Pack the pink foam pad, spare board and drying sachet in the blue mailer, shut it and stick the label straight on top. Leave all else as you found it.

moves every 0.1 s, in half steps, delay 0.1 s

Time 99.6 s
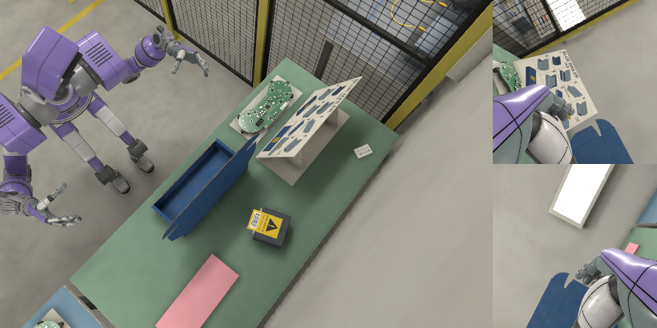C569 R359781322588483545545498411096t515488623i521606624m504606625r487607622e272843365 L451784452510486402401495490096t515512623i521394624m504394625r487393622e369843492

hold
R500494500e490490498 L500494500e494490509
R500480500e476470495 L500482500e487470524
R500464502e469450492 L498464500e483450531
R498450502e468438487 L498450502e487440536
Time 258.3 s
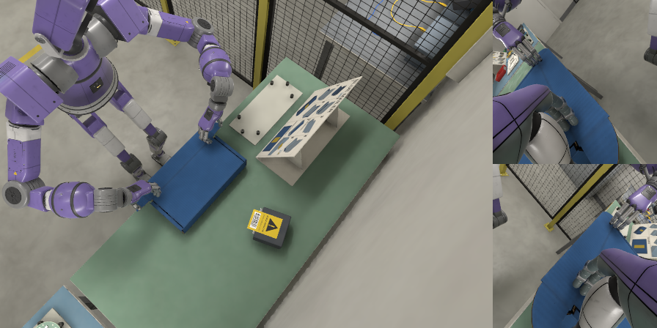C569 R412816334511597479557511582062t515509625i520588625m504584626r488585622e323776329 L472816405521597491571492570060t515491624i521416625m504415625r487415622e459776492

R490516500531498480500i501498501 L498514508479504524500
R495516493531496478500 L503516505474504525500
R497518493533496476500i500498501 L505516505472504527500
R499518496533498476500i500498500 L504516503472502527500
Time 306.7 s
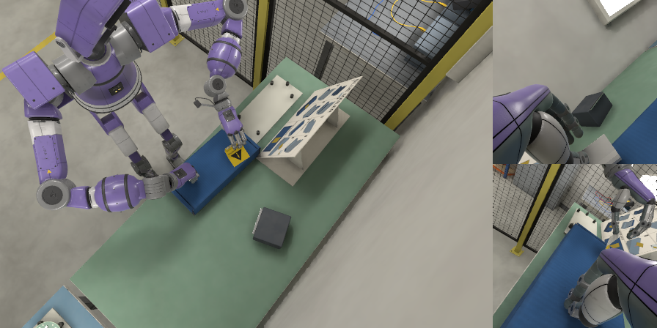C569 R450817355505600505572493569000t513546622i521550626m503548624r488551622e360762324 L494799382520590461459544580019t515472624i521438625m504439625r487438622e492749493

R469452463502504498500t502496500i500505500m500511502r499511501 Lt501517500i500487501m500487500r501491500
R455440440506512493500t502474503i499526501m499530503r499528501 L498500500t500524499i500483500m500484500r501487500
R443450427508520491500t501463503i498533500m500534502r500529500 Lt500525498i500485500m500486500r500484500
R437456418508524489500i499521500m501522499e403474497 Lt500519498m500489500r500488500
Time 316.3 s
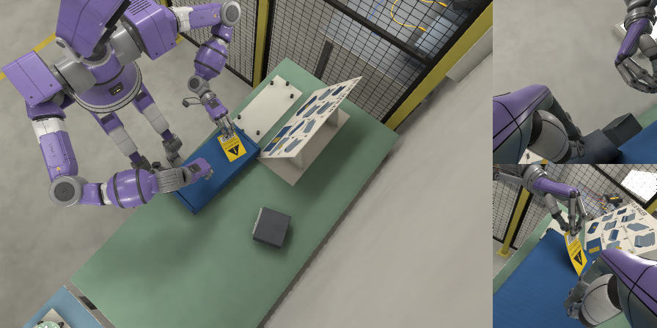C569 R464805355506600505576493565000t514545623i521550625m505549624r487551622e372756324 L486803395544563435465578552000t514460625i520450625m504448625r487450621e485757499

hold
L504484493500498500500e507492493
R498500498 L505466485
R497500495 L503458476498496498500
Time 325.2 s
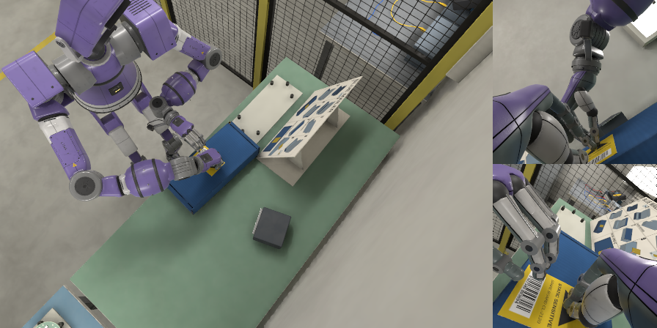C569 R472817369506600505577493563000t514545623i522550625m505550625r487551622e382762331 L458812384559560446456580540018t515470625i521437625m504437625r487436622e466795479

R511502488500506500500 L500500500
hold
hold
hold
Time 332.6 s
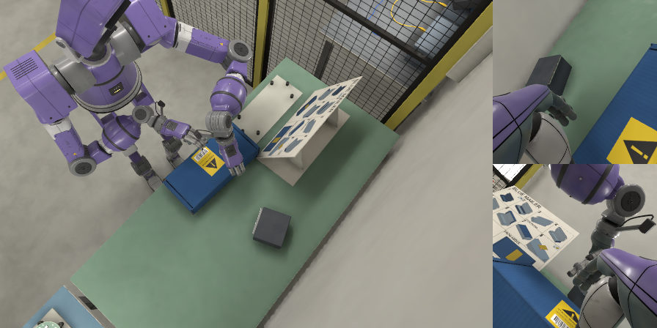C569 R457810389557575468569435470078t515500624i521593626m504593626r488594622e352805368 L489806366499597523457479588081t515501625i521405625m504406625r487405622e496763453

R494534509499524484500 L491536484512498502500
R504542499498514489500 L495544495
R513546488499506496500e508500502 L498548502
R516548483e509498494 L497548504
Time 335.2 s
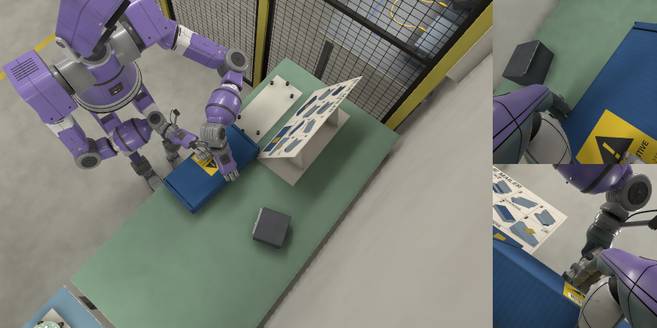C569 R464823383558571460558429460083t515495624i521593626m504593626r488594622e355808375 L484819367498596528456474586084t515501625i520401624m504405625r487405622e493769448

R503502496t500517501 L495504503i501519502
R501500496t500517501 Li501519502m500503501
R500498498t500517501 L497504504i501519502
R498498500 Li501519502
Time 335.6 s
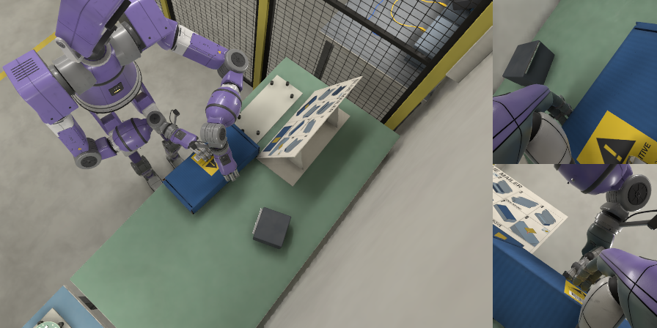C569 R463823383558571460558429460080t515498624i521593626m504593626r488594622e354808376 L484818367498596528456474586081t515501625i521403625m504407625r487405622e493769448

R498498500t500517501 L497504504i501519501m500501500
R498498500 Lm500499500
R498496502 L497504504m500498500
R498496502 L497504504
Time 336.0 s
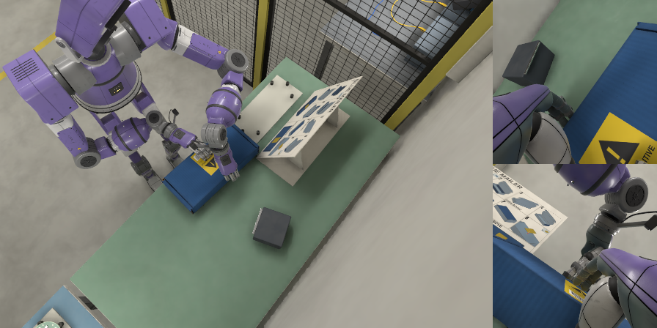C569 R462823384558570459558429460078t515500624i521593626m504593626r488594622e354808376 L485818367497596528456474586079t515501625i521407625m504408626r487405622e493769448

R498496502 L498504502
R500496502 L498504502i500513501
Li500511501
Rt500512501 Li500510501
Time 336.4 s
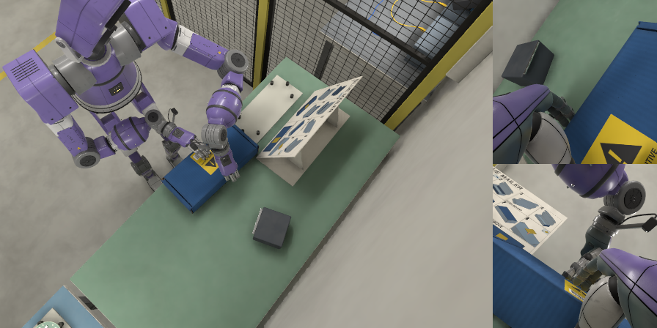C569 R462823385558570459558429460075t515503625i521593626m504593626r488594622e353808377 L485819366497596529456473586078t515501625i522410626m504407626r487405622e493769447

R502498498 Li500509500m500499499
Rt501511501 Li500508500
R500496500t501510501 L500502502i500507500
R494496507t501509500e499500496 L505502497
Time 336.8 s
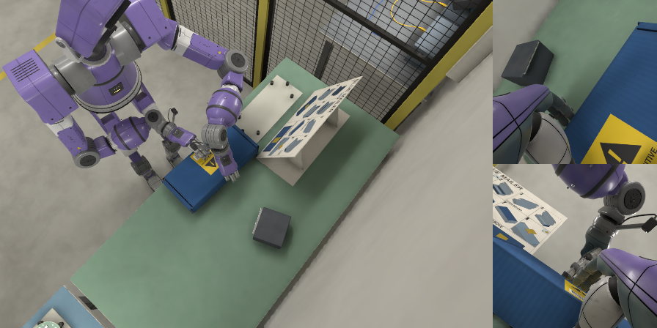C569 R461823385558570459557429460075t515503625i521593626m504593626r488594622e353808377 L485819366497596529456473586078t515501625i521410626m504406625r487405622e492769447

R487494516 L510500490i500506500
R484480517t500505500 L513490488i500504500
R485464513t500497500 L513474488i499500500
R487442502500498502500t499491500 L507450493498500500500i500493500
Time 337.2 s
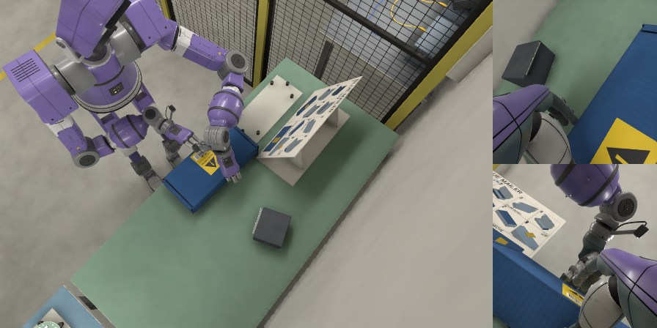C569 R459820387559569459557428460067t515511625i521593626m504593626r488594622e352808377 L487818365497596529456472586076t515501625i521415626m504406625r487405622e493768446

R484432487501496504500t500490499e494494478 L504434503496500499500i500492499e514470503
R471438461504490509500e478484449 L503434517491500496500i500494499
R455454440507484516500e455472421 L508446530485500495500
R440470423508480520500t500499500e435454399 L510466543477502493500
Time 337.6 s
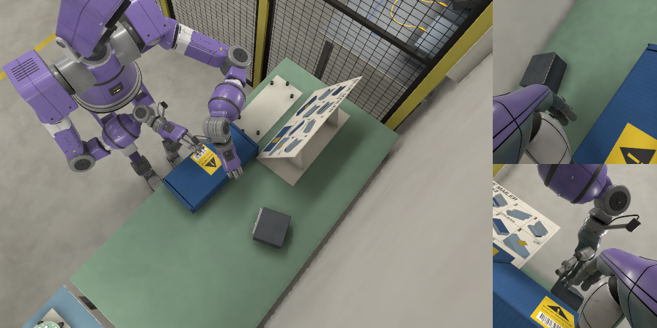C569 R454808383557573463562432462077t515501624i521593626m504593626r488594622e349807372 L488805366499597524456477587080t515501625i521407625m504406625r487405622e495763447

R432476413508476522500e421432384 L514476554469502492500i500499500
R430480410510476522500e414408381 L514484560465502491500
R429480408509474524500e409384386 L516486562465500491500
R430482410509476524500e410368402 L514486560465500491500
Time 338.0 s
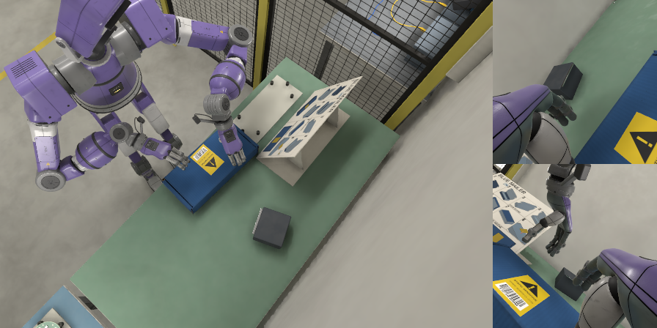C569 R440804366550583477578445470078t515500625i521593626m504593626r488594622e334793350 L491801376505600502456500590081t515501625i521406625m504406625r487405622e496760467

R429482408511476525500 L514486560465500491500
R429482408511476525500 L514486560465502491500
R436484415512478523500 L511488555469502492500
R459488443507486514500 L505492536481502494500
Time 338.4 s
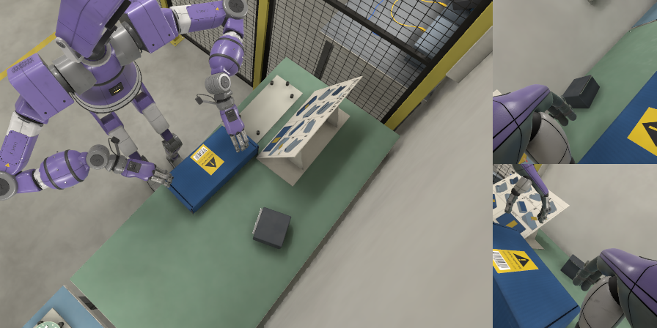C569 R425800348538592490590461482078t515500625i521593626m504593626r488594622e315765333 L494797388512597478458525587081t515501625i521406625m504406625r487405622e492749491

L502498513492502498500
R498502498502500502500 L502502500
hold
hold
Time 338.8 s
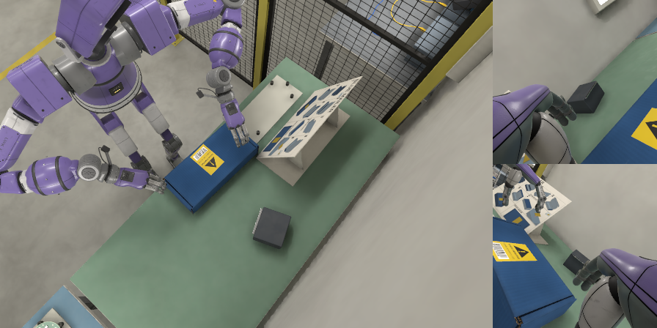C569 R422799343534594494593466485078t515500625i521593626m504593626r487594622e310754332 L495797390513595472459531586081t515501625i521406625m504406625r487405622e490742498

hold
hold
hold
hold
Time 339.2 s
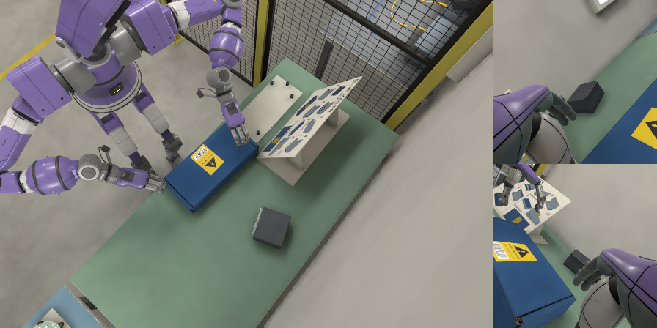C569 R422799343534594494593466485078t515500625i521593626m504593626r487594622e310754332 L495797390513595472459531586081t515501625i521406625m504406625r487405622e490742498

hold
hold
hold
hold
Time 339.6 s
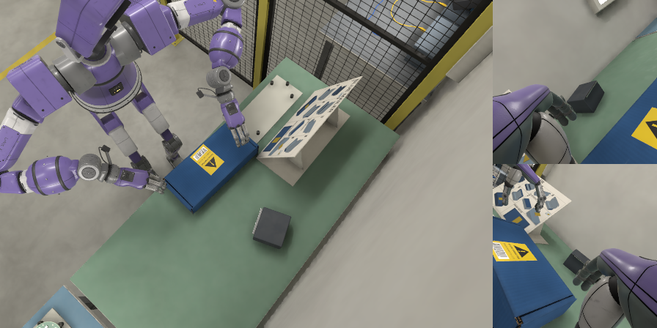C569 R422799343534594494593466485078t515500625i521593626m504593626r487594622e310754332 L495797390513595472459531586081t515501625i521406625m504406625r487405622e490742498

done
